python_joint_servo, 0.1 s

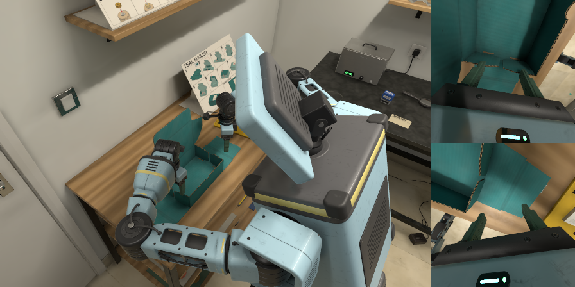R joints 111 44 -93 107 86 -85 23, 482 -205 898, -1 1 -100, 63 -78 -2, 78. L joints 104 27 -85 94 81 -90 -23, 511 102 887, 0 -1 -100, -100 -1 0, 74. Torso joints 421. Base. Camera 1 549 1802, 40 -57 -72, -81 -58 1
right.servo_j([1.932, 0.777, -1.617, 1.859, 1.508, -1.488, 0.407])
right.gripper.move(0.078)
left.servo_j([1.813, 0.470, -1.482, 1.644, 1.406, -1.573, -0.398])
left.gripper.move(0.074)
torso.move(0.421)
base.move(0.000, 0.000, 0.000)

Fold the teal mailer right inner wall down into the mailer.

right.servo_j([1.901, 0.803, -1.615, 1.821, 1.491, -1.463, 0.502])
right.gripper.move(0.075)
left.servo_j([1.796, 0.468, -1.496, 1.637, 1.392, -1.557, -0.400])
left.gripper.move(0.075)
